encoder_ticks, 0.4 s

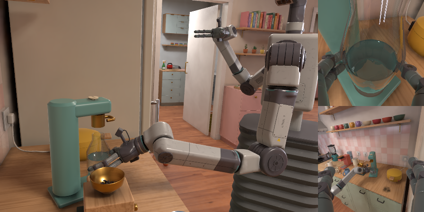R joints 36 41 -3 124 -71 63 -109, 385 -103 556, 25 97 -7, 97 -25 -6, 126, tips 0 -75 146, 12 74 147, -12 74 147. L joints -1 6 41 101 -153 44 -113, 533 585 81, 81 36 -47, 40 -91 0, 94, tips 0 56 146, 12 -55 147, -12 -55 147. Torso joints 393. Camera 20 1193 474, 43 -87 -23, -89 -45 4
2454,2519,2010,3462,1237,2768,809,126,0,-75,146,12,74,147,-12,74,147,2031,2113,2516,3199,302,2546,766,94,0,56,146,12,-55,147,-12,-55,147,393

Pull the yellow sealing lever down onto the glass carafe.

2453,2519,2011,3462,1238,2768,810,126,0,-75,146,12,74,147,-12,74,147,1998,2101,2520,3233,312,2546,769,95,0,56,145,12,-56,147,-12,-55,147,393
